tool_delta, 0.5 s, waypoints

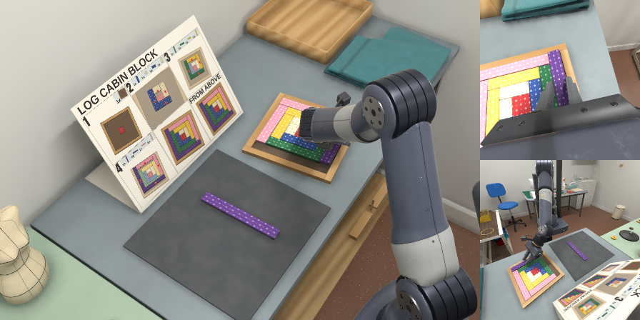R 233 1047 998, 36 74 57, 89 -9 -45, 26. Base. Camera 1083, -1 75 66, 100 2 0

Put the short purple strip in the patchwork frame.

R498502503507500507474 B500500500
